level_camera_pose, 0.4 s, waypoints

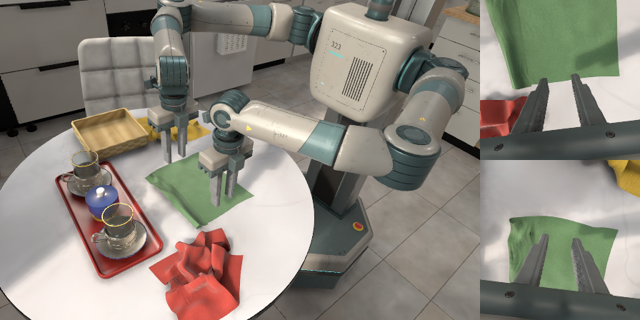R -122 618 728, 0 100 0, 73 0 69, 36. L 21 620 582, 0 100 0, 72 -1 69, 36. Camera 1409, 7 64 76, 99 -11 0
R470655432500600500573500569036 L505655396500600500572499569036

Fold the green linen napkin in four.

R465663431500600500572500569036 L501663394500600500572500569036
